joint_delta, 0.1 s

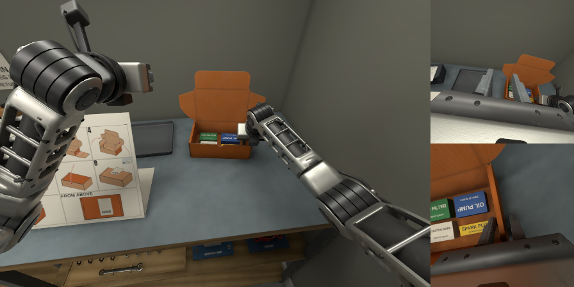R joints 51 7 -36 59 18 -75 30, 649 -135 906, 47 -3 -88, -5 -100 1, 30. L joints 49 29 -30 131 12 -97 41, 517 171 1214, 94 -1 -34, -1 -100 0, 40. Torso joints 481. Base. Head 0 41. Camera 124 0 1361, 75 0 -66, 0 -100 0

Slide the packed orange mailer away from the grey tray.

R499501500503500499501470 B500500500
